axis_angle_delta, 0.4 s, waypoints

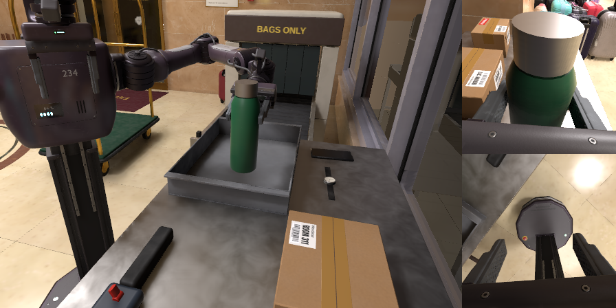R 379 22 339, 0 0 -100, 0 -100 0, 80. L 475 371 258, 66 -68 -31, -72 -70 0, 66. Camera 1053 -2 495, -78 45 -44, 50 87 2

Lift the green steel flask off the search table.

right position: 2.1 4.7 1.1; gripper: 7.4
left position: -3.5 -15.2 -0.9; rotation: -0.02 -0.01 -1.00 18.2; gripper: 5.6
